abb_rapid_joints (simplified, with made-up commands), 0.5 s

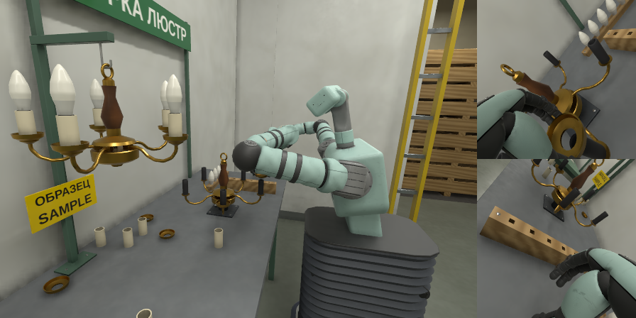R joints 75 110 -72 97 161 -69 -50, 462 -440 121, 0 0 -100, 50 87 0, 46, tips 13 10 105, 20 68 105, 5 68 106. L joints 109 41 -60 130 120 -133 151, 402 2 197, 1 0 -100, -99 11 -1, 51, tips 13 -7 104, 20 -71 106, 6 -70 105. Torso joints 155. Base. Camera 246 972 498, 25 -94 -24, -96 -26 2
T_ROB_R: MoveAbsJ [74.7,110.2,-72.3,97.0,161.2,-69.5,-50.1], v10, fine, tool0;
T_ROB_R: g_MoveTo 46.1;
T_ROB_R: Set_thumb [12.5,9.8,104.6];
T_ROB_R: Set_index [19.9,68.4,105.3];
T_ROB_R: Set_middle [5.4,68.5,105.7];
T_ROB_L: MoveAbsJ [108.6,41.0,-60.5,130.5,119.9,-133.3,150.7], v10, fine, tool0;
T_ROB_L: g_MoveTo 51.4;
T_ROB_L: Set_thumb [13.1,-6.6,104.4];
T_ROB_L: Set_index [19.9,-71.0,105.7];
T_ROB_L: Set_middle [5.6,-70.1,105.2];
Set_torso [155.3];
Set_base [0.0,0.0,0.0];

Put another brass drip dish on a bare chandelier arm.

T_ROB_R: g_MoveTo 46.3;
T_ROB_R: Set_thumb [12.2,9.0,104.6];
T_ROB_R: Set_index [19.7,68.4,105.3];
T_ROB_L: MoveAbsJ [106.5,40.4,-62.1,131.9,116.2,-132.9,151.7], v40, fine, tool0;
T_ROB_L: g_MoveTo 36.8;
T_ROB_L: Set_thumb [13.2,-16.6,103.8];
T_ROB_L: Set_index [19.3,-66.3,105.7];
T_ROB_L: Set_middle [5.6,-64.4,104.2];
Set_base [0.1,-0.1,0.0];
